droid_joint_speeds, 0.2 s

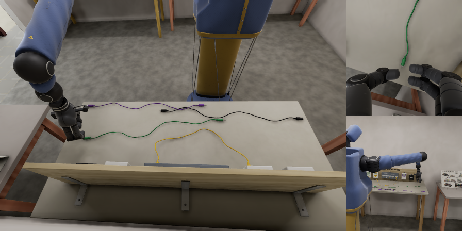R joints 104 57 -121 73 -72 4 81, 838 -695 933, 7 -13 -99, 90 43 0, 18, tips 0 -21 158, 15 20 160, -15 19 160. Torso joints 735. Camera 1126 -165 1570, -55 -13 -83, -14 99 -6

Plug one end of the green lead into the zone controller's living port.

[0.00, -0.01, 0.00, -0.02, 0.00, 0.01, -0.01, 0.88, 0.000, 0.000, 0.000, 0.000, 0.000, 0.000, 0.000, 0.000, 0.000, 0.000]
